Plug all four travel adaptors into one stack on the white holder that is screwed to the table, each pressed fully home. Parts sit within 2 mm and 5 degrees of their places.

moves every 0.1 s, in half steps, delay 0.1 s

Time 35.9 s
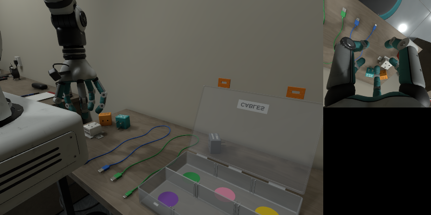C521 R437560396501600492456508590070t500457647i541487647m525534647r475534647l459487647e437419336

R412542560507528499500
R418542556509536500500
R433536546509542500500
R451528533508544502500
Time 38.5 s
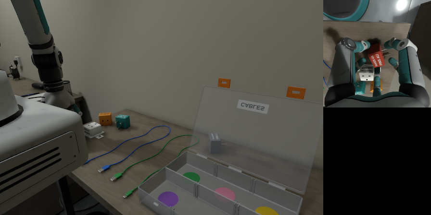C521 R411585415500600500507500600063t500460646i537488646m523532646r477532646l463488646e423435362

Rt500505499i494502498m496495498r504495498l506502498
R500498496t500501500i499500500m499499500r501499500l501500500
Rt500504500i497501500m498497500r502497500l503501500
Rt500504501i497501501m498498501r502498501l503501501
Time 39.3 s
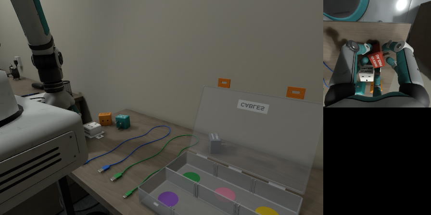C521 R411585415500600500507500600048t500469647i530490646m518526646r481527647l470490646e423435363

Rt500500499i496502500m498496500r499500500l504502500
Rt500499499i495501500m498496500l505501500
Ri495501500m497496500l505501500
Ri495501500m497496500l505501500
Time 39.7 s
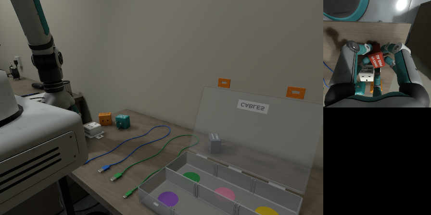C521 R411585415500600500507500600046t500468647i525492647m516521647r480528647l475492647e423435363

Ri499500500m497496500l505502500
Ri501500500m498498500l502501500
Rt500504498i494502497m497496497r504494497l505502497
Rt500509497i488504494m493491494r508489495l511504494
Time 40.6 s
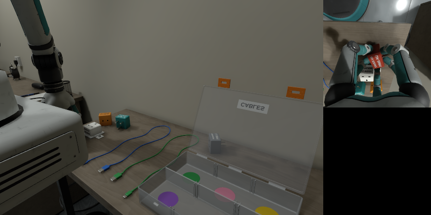C521 R411585415500600500507500600040t500470646i522493646m514518645r481526646l478493646e423435363

hold
R502496496500494500500
R505492496502480501500
R516488491504466500500
R533484481504456500500
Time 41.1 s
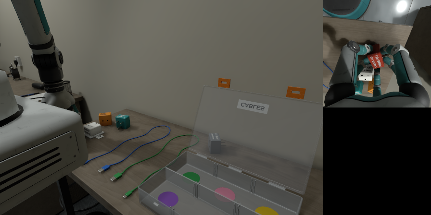C521 R412584414500600502493498600040t500470646i522493646m514518646r481526646l478493646e424434361

R551484468501450498500
R572488459499448497500
R584494452498448499500
R590498450498450499500i487502494m491491494r508487494l515504492
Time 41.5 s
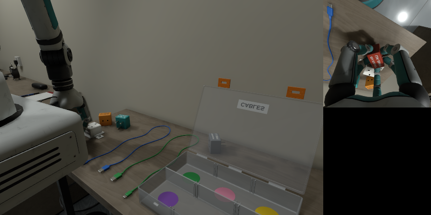C521 R427582406500600501456499590040t500470646i522493646m514518646r481526646l478493646e432430357

R581502454498454499500
R564504461498460499500
R546506472499464497500
R534508479499464497500
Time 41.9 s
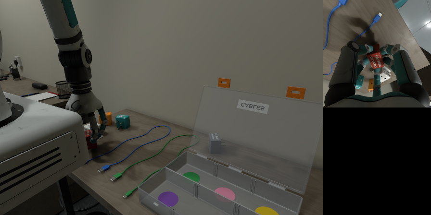C521 R441583398500600501431499572040t500470646i522493646m514518646r481526646l478493646e439428355

R522508484498466499500
R511508492500472500500
R505506496500480500500
Rm491492494
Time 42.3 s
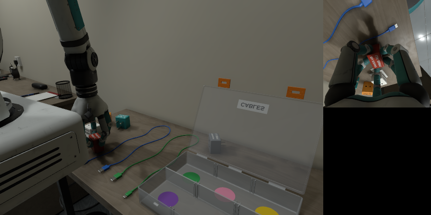C521 R444585396500600500417500556040t500470646i522493646m514518646r481526646l478493646e441429356

hold
hold
R501496498t500505498i493501498m495496498r504493498l508502497
R501494498t500501500i499500500m500499500r501500500l501500500
R501494498t500499500i501500500m501500500r500501500l499500500
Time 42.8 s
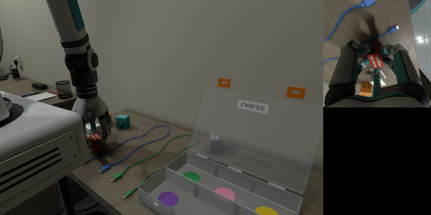C521 R444585396500600500417500555041t500470646i522493646m513518646r481526646l478493646e441429356

R501494498m500501499
R501490498t500499499i501500499m500501499r500500499l500500499
R501484498i501499499r499500499l499500499
R499474497t500495500i505498500m503505500r497504500l495498500
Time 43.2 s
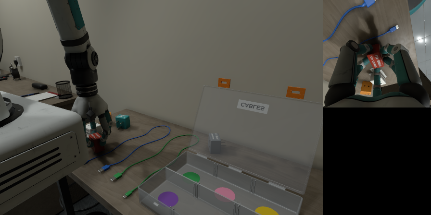C521 R444584396500600500417500555045t500468646i524493646m515519646r480527646l476492647e441428354

R501466498500502500500t500492501i512496501m507511501r494507501l487496500
R504462505496512503500t500489501i515495501m509513501r494509501l485495500
R510460519494524506500t500492500i512496500m508511501l488496500
R523460551491536509500t500496500i507497500
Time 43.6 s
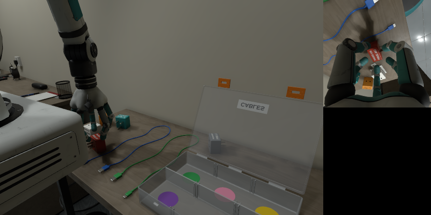C521 R445576397499600498420500561066t500458647i536489647m522530646r475535647l464488646e441425349

R536464578489544512500t500500499r500501500
R543476595488544514500t500501500r501499500
R547486599490542515500r501498500
R547496599489540517500
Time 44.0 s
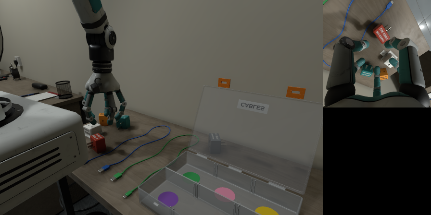C521 R451570412490599493440499580071t500457646i540487646m525534647r474536647l459487647e446428354

R544502593489536517500
R537510580488534519500
R530514563487530520500
R521514538488522519500
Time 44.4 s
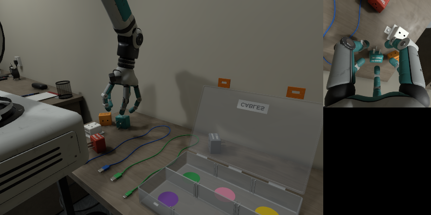C521 R460571434472595488467503594070t500457647i540487646m525535647r474535647l459487647e457445371

R511510517491516513500
R503504504494510506500
R500500500498504504500
hold
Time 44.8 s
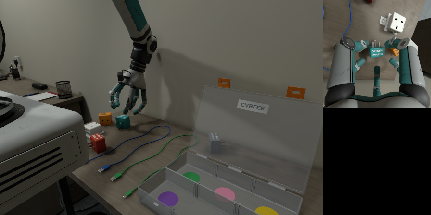C521 R462573438463592485477507597070t500457647i540487646m525535647r474535647l459487647e460450374

hold
hold
R499508502
R494516506500502500500
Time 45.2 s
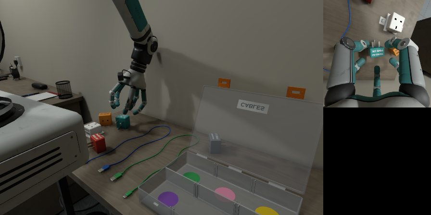C521 R462574438462591485477507597070t500457647i540487646m525535647r474535647l459487647e460451374

R493528505
R493534501
R495540497
R495536497t500502500i499501500m499499500r502498500l502500500
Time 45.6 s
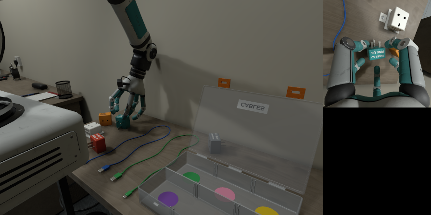C521 R460582440462591485478507597070t500457647i540487646m525535647r474535647l459487647e460455377

R496530495t500505500i496501500m497496500r503496500l505501500
R497522496t500504499i495502499m497496499r503496499l505502499
Rt500501500i499500500m499499500r501499500l501501500
R499502497t500501500i499500500m499499500r501499500l501500500
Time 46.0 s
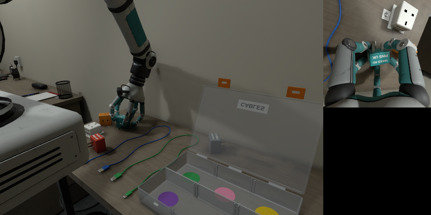C521 R460587439462591485478507597062t500461646i537488646m523531646r477531646l463488646e461458379

Rt500504499i495502498m496495498r504494498l506502498
Rt500501500i500500501m499499500r501499500l501500500
R501496498t500503501i498501501m498498501r502498501l503501501
Rt500503501i498501501m499498501r502498501l502501501
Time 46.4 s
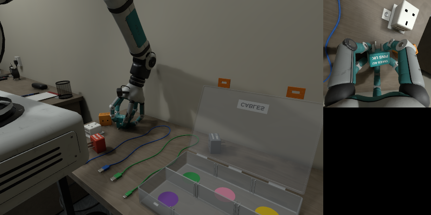C521 R459587439462591485478507597057t500463646i535489646m521529646r479529646l466489646e461458379

Rt500504500i495501500m498497500r503496500l504501500
Rt500506500i495501500m497496500r503495500l505502500
Rt500503500i499500500m500499500r503496500l501501500
Rt500500499r503496500l499500500
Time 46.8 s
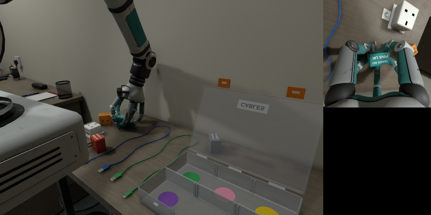C521 R459587439462591485478507597049t500467647i533490647m520528647r482525647l468490647e461458379

Rr503496500
Rt500499500r503496500
Rr503496500
Rr503495500
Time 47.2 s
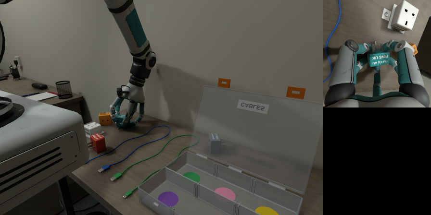C521 R459587439462591485478507597046t500466647i533490647m520528647r486520647l467489647e461458379

Rr503495500
Rr503495500
Rt500504499i495501499m497496499r503497498l504501499
Rt500508497i489503496m493491496r506493494l510503496
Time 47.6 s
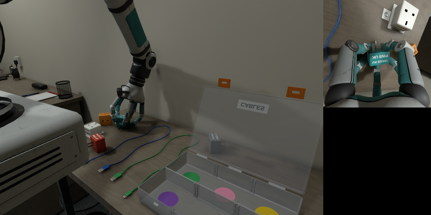C521 R459587439462591485478507597043t500466647i533489647m521527647r488516648l467489647e461458379

Rt500512496i484505494m490487494r509489492l515505494
Rt500511496i484505494r509488492l515505494
Rm491488494
Ri485504494
Rr508489493l514506495
hold
R501496498502508501500
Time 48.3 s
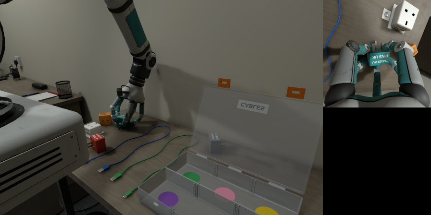C521 R459587439462591485478507597039t500469646i531490646m519526646r489515646l469490646e461458379

R502492496504520502500
R501488494504534502500
R501486494504548502500
R501486494504554502500
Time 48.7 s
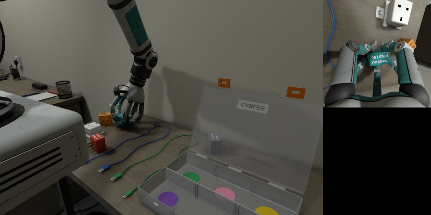C521 R459585439459591497502504600039t500469646i531490646m519526646r489515646l469490646e462453376

R502488492504558502500
R502490492501560503500
R500494491501560503500
R499498493499558502500
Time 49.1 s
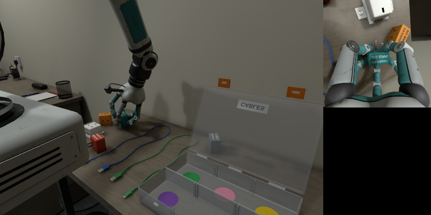C521 R460584439460590516545504589039t500469646i531491646m520525646r489515646l470490646e462446370

R500502491497558501500i485503494m489489494r507490494l512507495
R499506493497558501500
R499510493497556501500
R498510495496546500500
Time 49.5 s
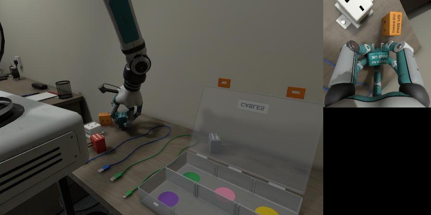C521 R460586438470591530578506562039t500469646i531491646m519525646r489515646l470490646e460443368

R499508497496534498500
R499504497498520499500
R500502496500508500500
hold
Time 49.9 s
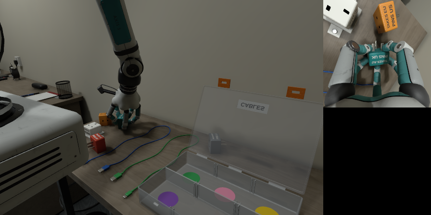C521 R460587438476591532588506548039t500469646i531491646m520525646r489515646l470490646e458442368

hold
R499500497500500500500t500507497i488502495m491491495r505492496l509506496
R499498497t500502499i496501499m497497499r502497499l503502499
Rt500499500i501500500m500501500r500501500l499500500
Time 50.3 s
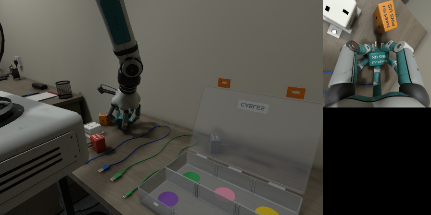C521 R460587438476592533588506547039t500469646i531491646m520526646r489516646l470490646e458442367

R499496497
R501490498t500499500i501500500m500500499r499500500l499500500
R501484498t500499500m500500499r499500500l499500500
R501474498t500497500i503499500m501502500r498502500l497499500
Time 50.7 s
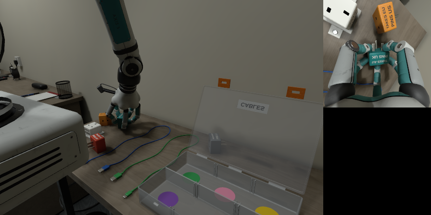C521 R460585438476592532588506547043t500467646i533491646m521527646r488517646l468490646e457441367

R501466498502498501500t500493500i507497500m504506500r494508500l493498500
R502464496504488502500t500492500i508497500m504506500r491512500l493498500
R503468495506474501500t500495500i504498500m502504500r491512500
R505466496512462504500t500499500i501499500m500501500r493509500l499500500
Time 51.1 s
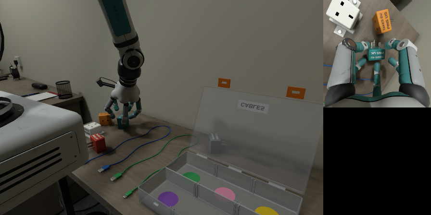C521 R460579437473591533585506553059t500460647i539488646m524532646r482525646l462488646e457438364

R504464493513452505500i499500500
R508468489515446506500i499500500
R507476486516444508500
R510486485517446511500
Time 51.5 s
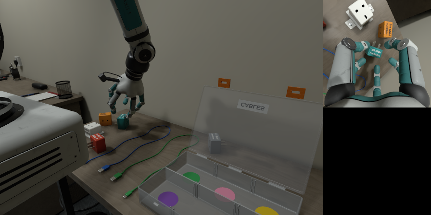C521 R461572436457585528556501583065t500460647i539488646m524533646r476532646l462488646e462437361

R510494485519446512500
R509502487520446513500
R508506489521448511500
R507510490520452513500
